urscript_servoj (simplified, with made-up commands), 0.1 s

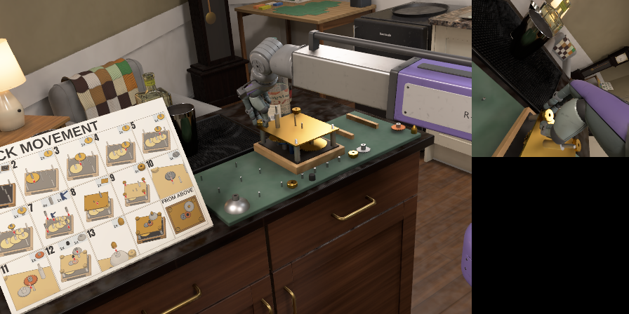R joints -32 94 209 -20 -61 13, 746 375 103, 6 -21 -98, 94 33 -2, 23, tips 15 28 122, 24 65 123, 6 66 123, -9 31 78, -18 32 70. Torso joints 710. Base. Camera -412 626 599, 88 -13 -45, -21 -97 -12
servoj([-0.5581, 1.6362, 0.209, -0.3445, -1.0628, 0.2216])
rq_move(192)
set_thumb([0.015, 0.028, 0.122])
set_index([0.024, 0.065, 0.123])
set_middle([0.006, 0.066, 0.123])
set_ring([-0.009, 0.031, 0.078])
set_little([-0.018, 0.032, 0.070])
set_torso([0.710])
set_base([0.000, 0.000, 0.0000])

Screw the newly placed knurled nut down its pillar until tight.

servoj([-0.5209, 1.6362, 0.198, -0.1702, -0.9821, -0.0618])
rq_move(210)
set_thumb([0.015, 0.032, 0.122])
set_index([0.024, 0.062, 0.122])
set_middle([0.006, 0.063, 0.123])
set_little([-0.018, 0.033, 0.071])
